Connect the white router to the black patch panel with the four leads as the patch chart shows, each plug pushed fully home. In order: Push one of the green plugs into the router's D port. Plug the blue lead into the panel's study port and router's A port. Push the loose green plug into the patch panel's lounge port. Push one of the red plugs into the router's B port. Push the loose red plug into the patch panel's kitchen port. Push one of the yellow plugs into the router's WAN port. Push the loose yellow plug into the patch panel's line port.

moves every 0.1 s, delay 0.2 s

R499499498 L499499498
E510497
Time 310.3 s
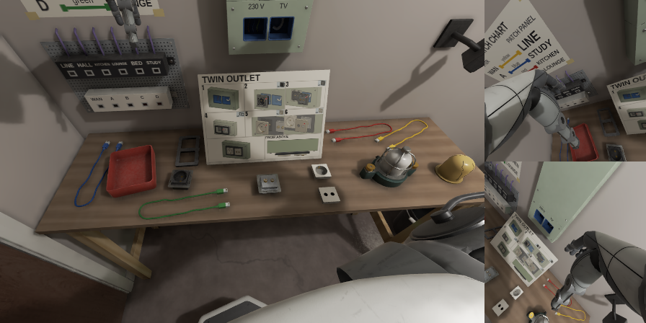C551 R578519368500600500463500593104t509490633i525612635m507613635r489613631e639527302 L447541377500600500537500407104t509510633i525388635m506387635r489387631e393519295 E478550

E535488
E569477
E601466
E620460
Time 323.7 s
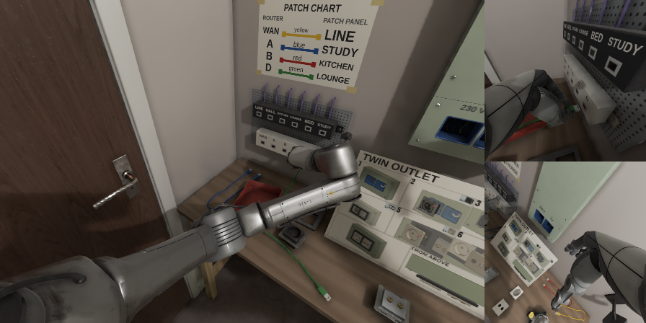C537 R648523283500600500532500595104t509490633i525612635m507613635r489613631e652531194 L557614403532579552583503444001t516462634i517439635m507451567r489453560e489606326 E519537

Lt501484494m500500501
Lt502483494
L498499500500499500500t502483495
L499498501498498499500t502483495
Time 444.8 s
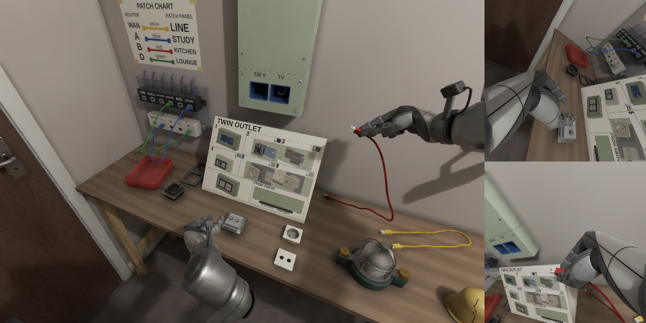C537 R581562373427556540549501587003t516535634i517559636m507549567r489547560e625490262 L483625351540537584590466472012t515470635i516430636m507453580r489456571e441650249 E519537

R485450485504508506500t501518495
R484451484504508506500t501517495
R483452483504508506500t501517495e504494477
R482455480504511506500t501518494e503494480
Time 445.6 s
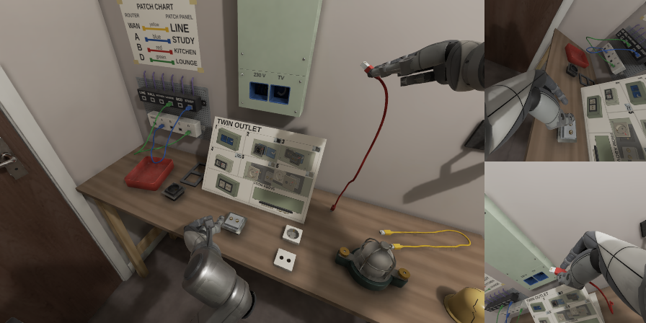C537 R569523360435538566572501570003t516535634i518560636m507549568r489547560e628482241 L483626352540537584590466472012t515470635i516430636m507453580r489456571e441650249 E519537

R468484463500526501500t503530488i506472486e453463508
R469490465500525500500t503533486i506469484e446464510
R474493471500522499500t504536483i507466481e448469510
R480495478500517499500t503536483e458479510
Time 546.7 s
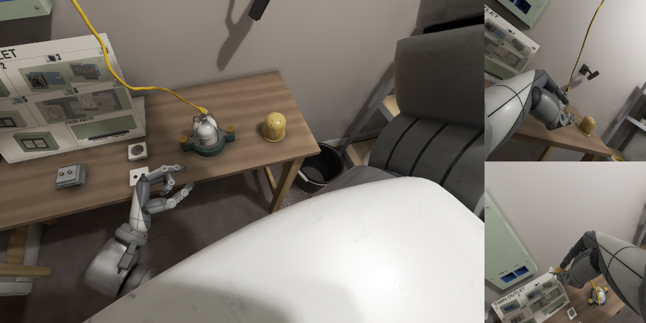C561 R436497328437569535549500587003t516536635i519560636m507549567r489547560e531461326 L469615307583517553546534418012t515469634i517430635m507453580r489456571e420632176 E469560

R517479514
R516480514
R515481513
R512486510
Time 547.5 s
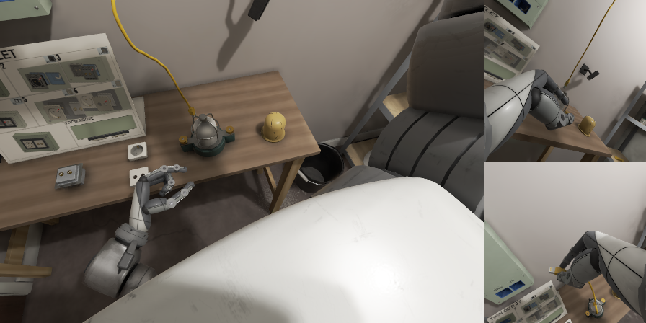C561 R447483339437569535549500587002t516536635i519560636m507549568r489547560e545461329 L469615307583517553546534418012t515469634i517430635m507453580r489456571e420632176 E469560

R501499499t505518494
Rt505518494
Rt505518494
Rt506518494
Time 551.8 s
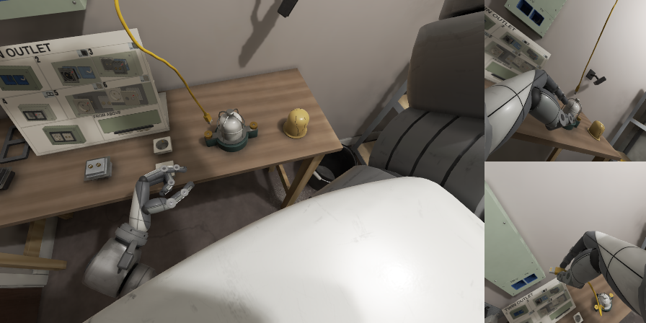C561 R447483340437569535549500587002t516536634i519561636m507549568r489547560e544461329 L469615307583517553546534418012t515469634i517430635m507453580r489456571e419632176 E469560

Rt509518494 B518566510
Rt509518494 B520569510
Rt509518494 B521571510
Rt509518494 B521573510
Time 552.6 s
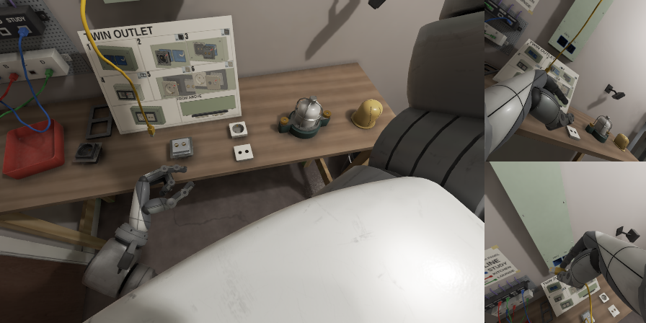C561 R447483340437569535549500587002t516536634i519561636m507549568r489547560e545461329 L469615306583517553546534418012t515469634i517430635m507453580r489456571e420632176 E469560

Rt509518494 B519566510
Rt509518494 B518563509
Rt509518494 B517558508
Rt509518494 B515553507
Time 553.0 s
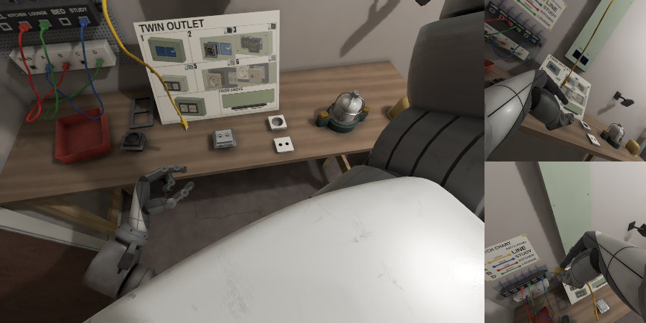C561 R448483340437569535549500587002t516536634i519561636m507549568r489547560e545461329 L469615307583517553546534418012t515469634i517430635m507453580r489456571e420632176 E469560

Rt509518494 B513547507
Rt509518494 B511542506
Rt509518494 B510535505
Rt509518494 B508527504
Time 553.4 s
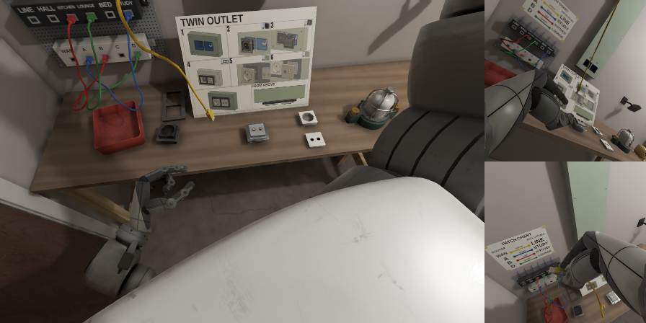C561 R448483340437569535549500587002t516536634i519561636m507549568r489547560e546461329 L470615307583517553546534418012t515469634i517430635m507453580r489456571e421632176 E469560

Rt509518494 B506519503
Rt509518494 B504512501
Rt509518494
Rt509518494
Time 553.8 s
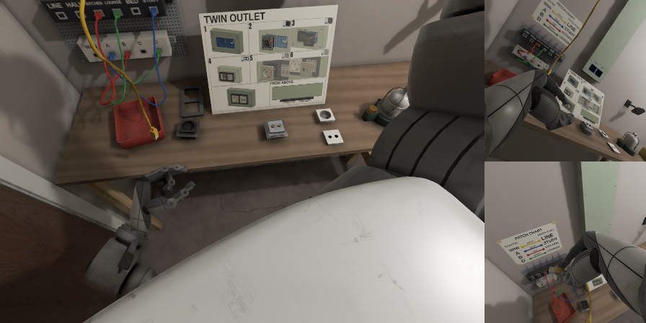C561 R448483340437569535549500587002t516536634i519561636m507549568r489547560e546461329 L470615307583517553546534418012t515469634i517430635m507453580r489456571e421632177 E469560

Rt509518494
Rt509518494
Rt509518494
Rt509518494
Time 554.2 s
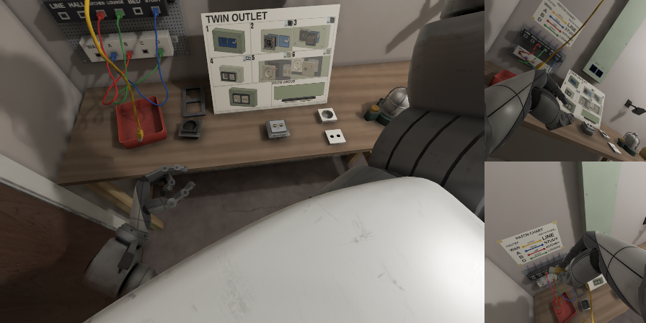C561 R448483340437569535549500587002t516536634i519561636m507549568r489547560e545461329 L469615307583517553546534418012t515469634i517430635m507453580r489456571e420632176 E469560

Rt509518494
Rt509518494
Rt509518494
Rt509518494
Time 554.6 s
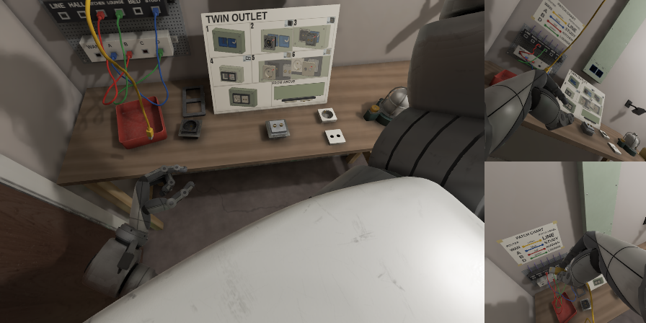C561 R447483340437569535549500587002t516536634i519561636m507549568r489547560e545461329 L469615307583517553546534418012t515469634i517430635m507453580r489456571e420632176 E469560

Rt509518494
Rt509518494
Rt509518494
Rt509518494
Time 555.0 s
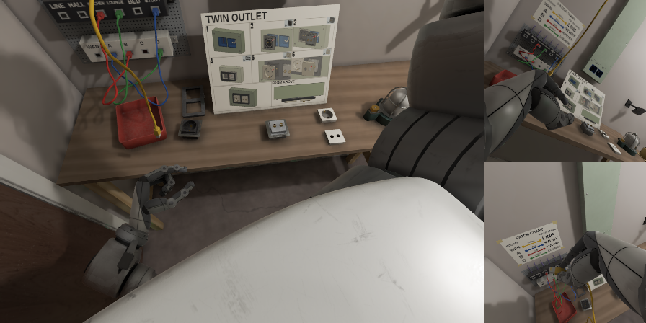C561 R447483340437569535549500587002t516536634i519561636m507549568r489547560e545461329 L469615307583517553546534418012t515469634i517430635m507453580r489456571e420632176 E469560

Rt509518494
Rt509518494
Rt509518494
Rt509518494
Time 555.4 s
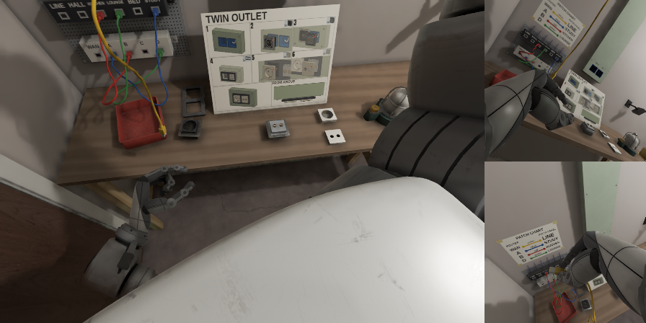C561 R447483340437569535549500587002t516536634i519561636m507549568r489547560e545461329 L469615307583517553546534418012t515469634i517430635m507453580r489456571e420632176 E469560

Rt509518494
Rt509518494
Rt509518494
Rt509518494
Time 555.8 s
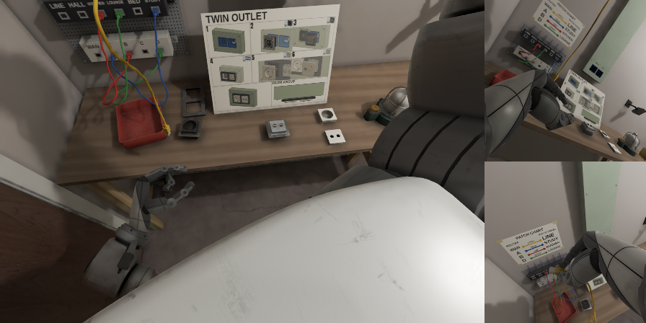C561 R447483340437569535549500587002t516536634i519561636m507549568r489547560e545461329 L469615307583517553546534418012t515469634i517430635m507453580r489456571e420632176 E469560

Rt509518494
Rt509518494
Rt509518494
Rt509518494
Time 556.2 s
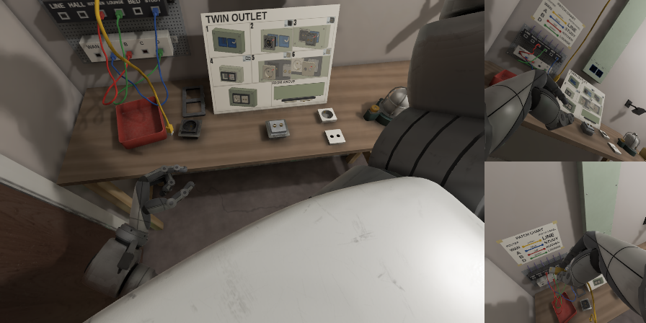C561 R447483340437569535549500587002t516536634i519561636m507549568r489547560e545461329 L469615307583517553546534418012t515469634i517430635m507453580r489456571e420632176 E469560

Rt509518494
Rt509518494
Rt509518494
Rt509518494
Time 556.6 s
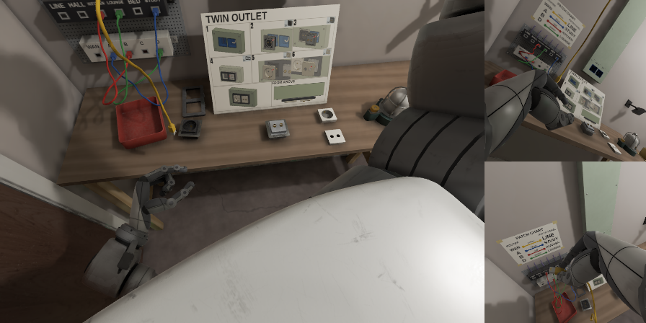C561 R447483340437569535549500587002t516536634i519561636m507549568r489547560e545461329 L469615307583517553546534418012t515469634i517430635m507453580r489456571e420632176 E469560

Rt509518494
Rt509518494
Rt509518494
Rt509518494
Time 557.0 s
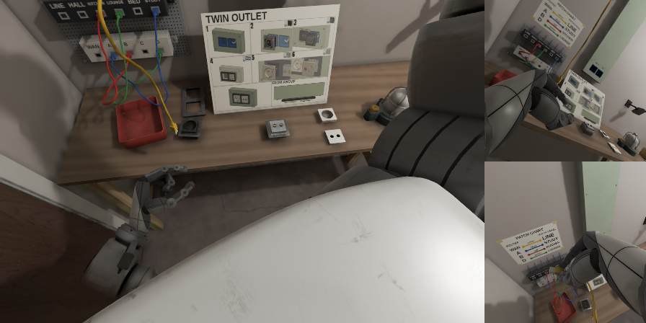C561 R447483340437569535549500587002t516536634i519561636m507549568r489547560e545461329 L469615307583517553546534418012t515469634i517430635m507453580r489456571e420632176 E469560

Rt509518494
Rt509518494
Rt509518494
Rt509518494
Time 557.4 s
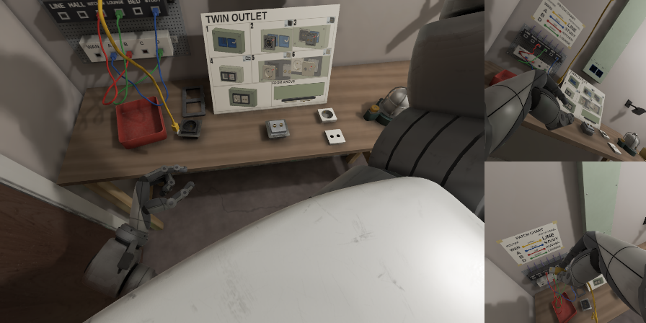C561 R447483340437569535549500587002t516536634i519561636m507549568r489547560e545461329 L469615307583517553546534418012t515469634i517430635m507453580r489456571e420632176 E469560

Rt509518494
Rt509518494
Rt509518494
Rt509518494
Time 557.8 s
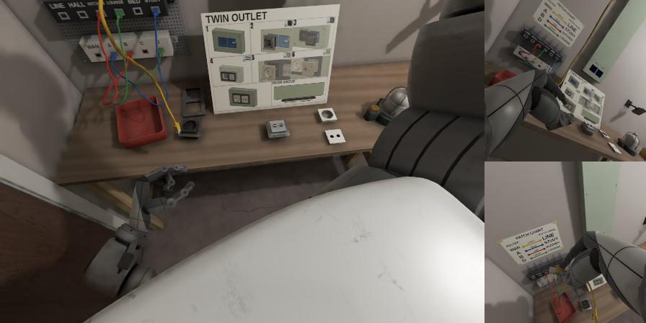C561 R447483340437569535549500587002t516536634i519561636m507549568r489547560e545461329 L469615307583517553546534418012t515469634i517430635m507453580r489456571e420632176 E469560

Rt509518494
Rt509518494
Rt509518494
Rt509518494
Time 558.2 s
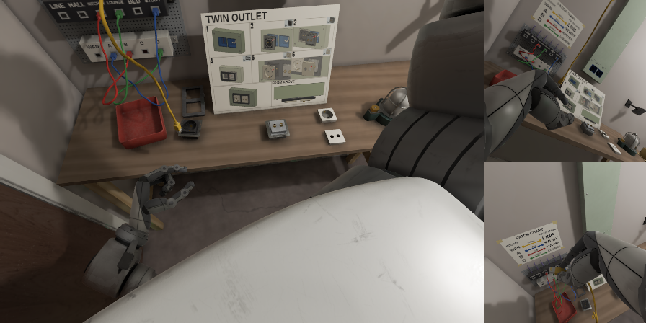C561 R447483340437569535549500587002t516536634i519561636m507549568r489547560e545461329 L469615307583517553546534418012t515469634i517430635m507453580r489456571e420632176 E469560

Rt509518494
Rt509518494
R501500499t509518494
R502505500t509518494
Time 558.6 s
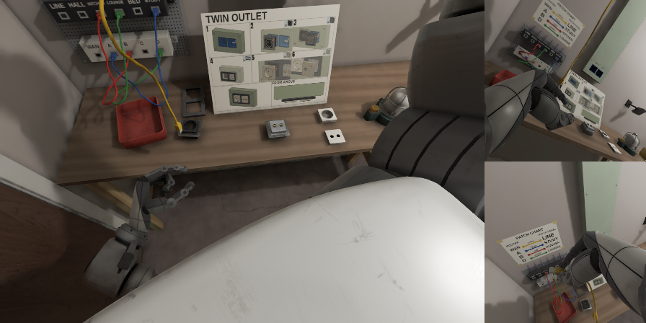C561 R447483340437569535549500587002t516536634i519561636m507549568r489547560e545461329 L469615307583517553546534418012t515469634i517430635m507453580r489456571e420632176 E469560

R503511500t509518494
R504521501t509518494
R504529502t509518494
R505538503t509518494
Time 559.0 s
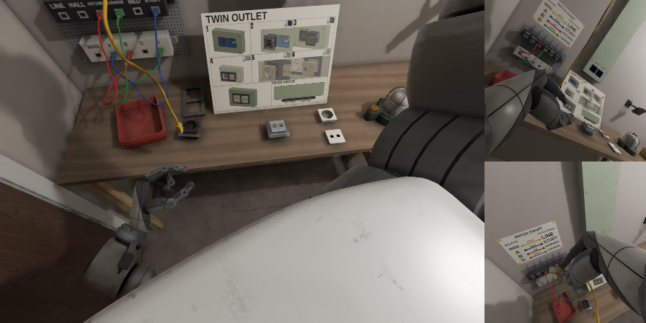C561 R448486340437569535549500587002t516536634i519561636m507549568r489547560e545461330 L469615307583517553546534418012t515469634i517430635m507453580r489456571e420632176 E469560

R505542503t509518494
R504542503t509518494
R502540502t510522492i502480492
R498536502t509520493i501482493e490509509
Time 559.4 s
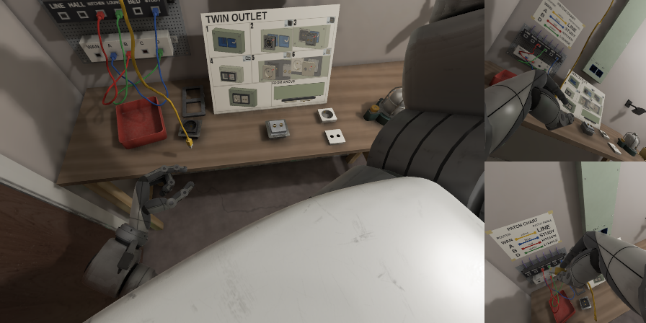C561 R449502341437569535549500587002t516536634i519561636m507549568r489547560e545465335 L469615307583517553546534418012t515469634i517430635m507453580r489456571e420632176 E469560

R494533502t509518494i500483493e486508507
R488529503t509519494i501480492e482508506
R483526504t509517494i503483493
R479523506t509517494
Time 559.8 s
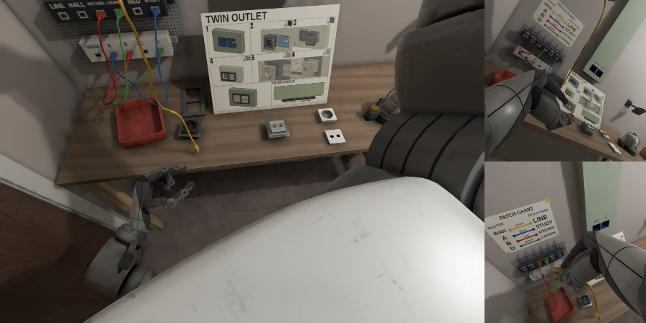C561 R447517343437569535549500587002t516537634i517561636m507549568r489547560e542469339 L469615307583517553546534418012t515469634i517430635m507453580r489456571e420632176 E469560

R476523506t509517494
R475524506499501499500t509517494i503483494
R474526506498503498500t509519494i503481493
R473529505497505497500t509517495i503483494
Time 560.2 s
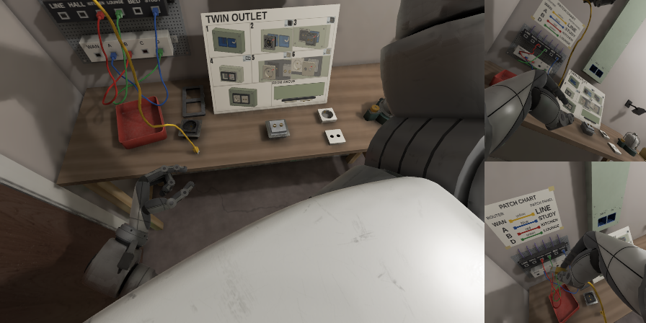C561 R438527345437569535549500587002t516537634i517561636m507549568r489547560e532473341 L469615307583517553546534418012t515469634i517430635m507453580r489456571e420632176 E469560

R473533504496506496500t508518494i503481493
R473535504495506496500t509522492i505477490
R472535505495506496500t509525490i505474488
R473535504495507496500t509529488i506471486
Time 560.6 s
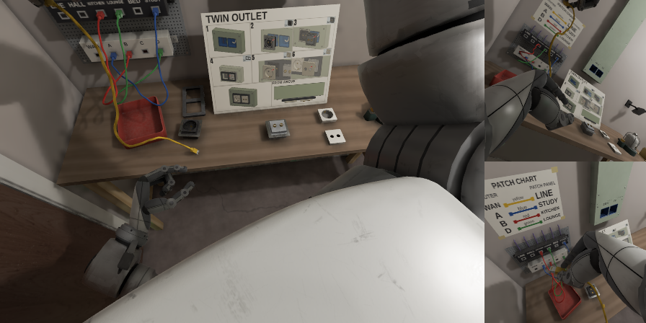C561 R427540348444574536555502583002t516537634i517562636m507549568r489547560e517480341 L469615307583517553546534418012t515469634i517430635m507453580r489456571e420632176 E469560

R474534504495507496500t509532486i507468484
R477531503495506496500t510535483i508465481
R481526503496505496500t510535483
R487517502498503498500t510535483
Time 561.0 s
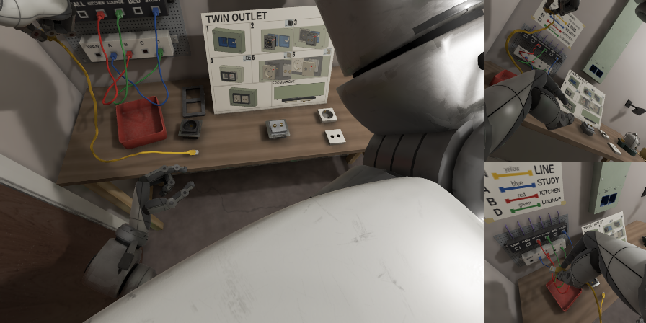C561 R416555350452580535564504577001t516538634i517561636m507549568r489547560e501490340 L469615306583517553546534418012t515469634i517430635m507453580r489456571e420632176 E469560

R492511501499502499500t510534484
R498504500499501500500t509531486i507468484
Rt508523491i504476489m500500499r500500499
Rt508516495i503483494
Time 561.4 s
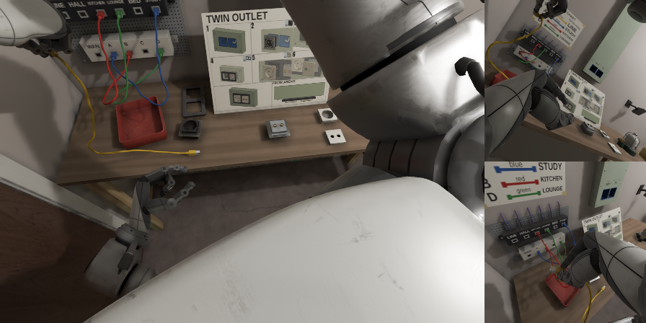C561 R410562351457583535567504574001t516538634i517561636m507549568r489547560e492497338 L469615306583517553546534418012t515469634i517430635m507453580r489456571e420632176 E469560

Rt508516495i502482493
R501499500t508516494i501481492
Rt508516495i503482493r500500501
Rt508516494
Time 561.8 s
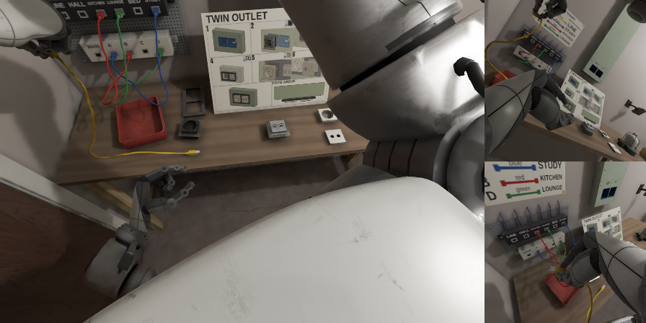C561 R410562351457583534567505574002t516537634i517562636m507549567r489547559e492497338 L469615306583517553546534418012t515469634i517430635m507453580r489456571e420632176 E469560

Rt508517494
Rt508517495
Rt508517495
R503499500t508517495m500500501
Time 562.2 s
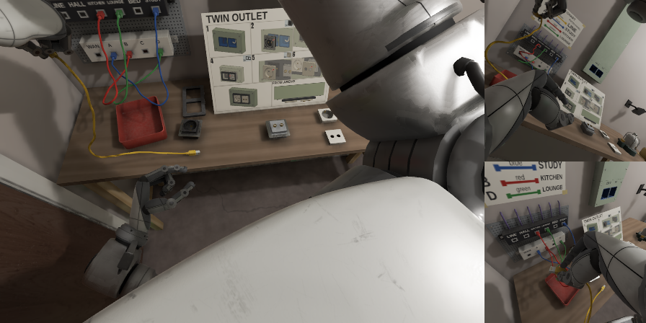C561 R410563351457583534567505574002t516537634i518561636m507549567r489547560e492497338 L469615306583517553546534418012t515469634i517430635m507453580r489456571e420632176 E469560

R505499501t508517494 B501501502
R509499502500501500500t508517494 B502502505
R512499503500502500500t509517494 B504503507
R515499504500502500500t509517495 B505504509
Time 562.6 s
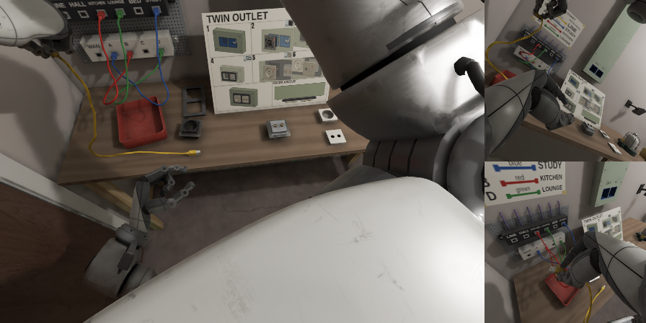C561 R411562351457583534567505574002t516537634i518561636m507549568r489547560e492497339 L469615306583517553546534418012t515469634i517430635m507453580r489456571e420632176 E469560

R519499505500502500500t509517495i502482493 B506506512
R523500506500503500500t509517495 B506507514
R527499506500504500500t509517494 B508507516
R529499506500504500500t509517494 B509508518
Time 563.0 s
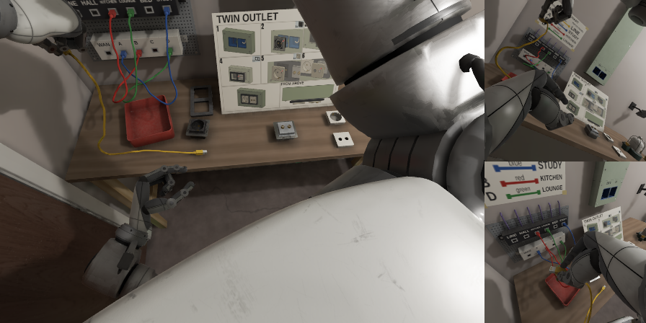C561 R417562353457583536569505572002t516537634i518561636m507549568r489547560e497496341 L469615306583517553546534418012t515469634i517430635m507453580r489456571e420632176 E469560

R532499508500504500500t509519493i503481492 B510509520
R534500508500504499500t509519493 B510510521
R536499507500505499500t509522492i504477490 B510510522
R538499506500505500500t509525490i505474488 B511511524
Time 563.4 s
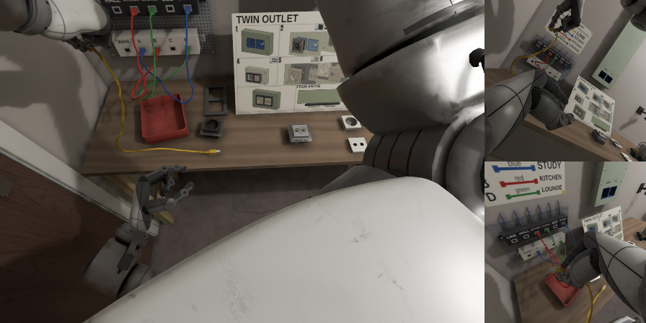C561 R429562356459583538573505568002t516537634i517561636m507549568r489547560e506494345 L469615306583517553546534418012t515469634i517430635m507453580r489456571e420632176 E469560

R539499506500505500500t509529488i506471486e527494509 B512511525
R539499506500505499500t510532486i505466482e527494508 B512511525
R539499506499505499500t510535483i507464480e527495507 B512511525
R540499504499506499500t510535483i508465481 B512512525
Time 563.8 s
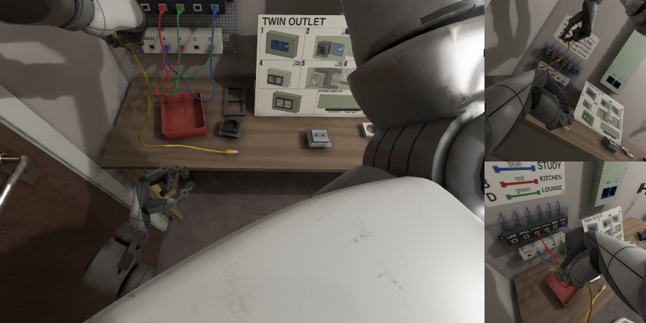C561 R444562359461583541577505563001t516537634i517561636m507549568r489547560e517492350 L469615306583517553546534418012t515469634i517430635m507453580r489456571e420632177 E469560

R540499503500506500500t510535483 B512512524
R538499503500505500500t510534484 B511511524
R537499503500505499500t510534484 B511511523
R537499502500505499500t510534484 B511510523
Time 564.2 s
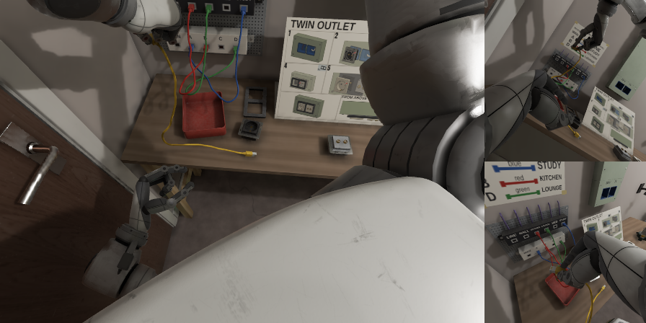C561 R460562361465583543582505557001t516538634i517561636m507549568r489547560e529490352 L469615306583517553546534418012t515469634i517430635m507453580r489456571e420632177 E469560

R534500501500504499500t509531486i507468483 B510510521
R530500500500504500500t510534484i508465481 B509509519
R528499500500504500500t509528488i506470485m500500499 B508508517
R525498499500503500500t508520493i504478491r500500499 B508507516
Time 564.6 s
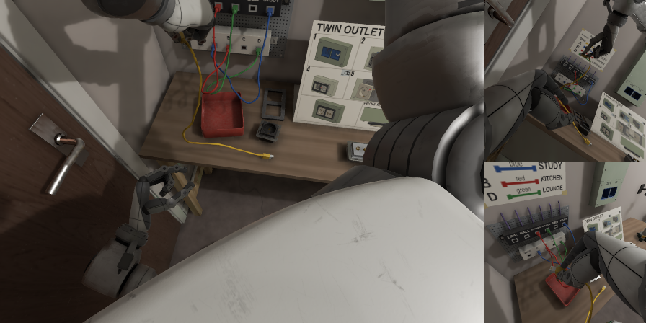C561 R475563363468583545585504552001t516538634i517561636m507549568r489547560e540490354 L469615306583517553546534418012t515469634i517430635m507453580r489456571e420632176 E469560

R523499499499503499500t508516495i503483493 B507506514
R519500499t508516495i503482493 B506505511
R514500499500502500500t508516495 B504504509
R510499499t508517495r500500501 B503503507
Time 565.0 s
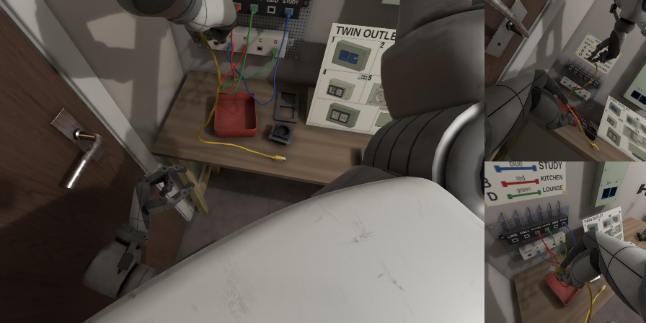C561 R484562363470583546587505548002t516537634i518561636m507549567r489547559e548490355 L469615306583517553546534418012t515469634i517430635m507453580r489456571e420632176 E469560

R506499499500501500500t508517495
R503499499t508517495
Rt508517495
Rt509517495
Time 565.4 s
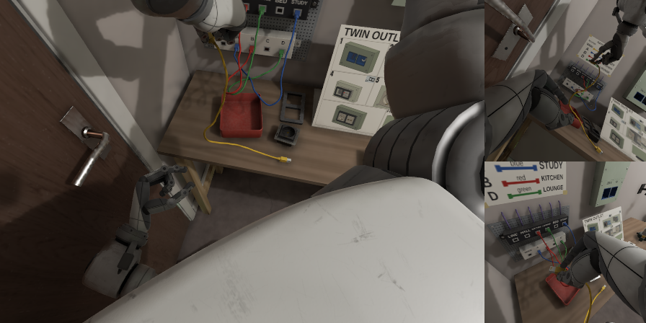C561 R488563363470583547588505547002t516537634i518561636m507549567r489547560e551490355 L469615306583517553546534418012t515469634i517430635m507453580r489456571e420632176 E469560

Rt509517494
Rt509517494m500500501
Rt509517494
Rt508516495
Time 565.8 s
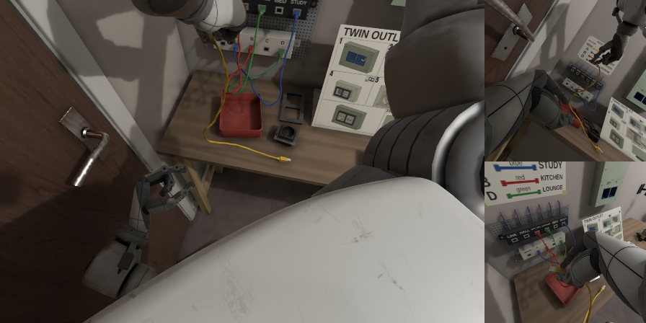C561 R488563363471583547588505547002t516537634i518561636m507549567r489547560e551490355 L469615306583517553546534418012t515469634i517430635m507453580r489456571e420632176 E469560

Rt508516495
Rt508516495
Rt508516495
Rt508516495
R499501502500501500500t508516495
R497504505500502500500t508516495e495499500
R494511512499504500500t508516495e488496498
R491517519499507499500t508516495e480494496
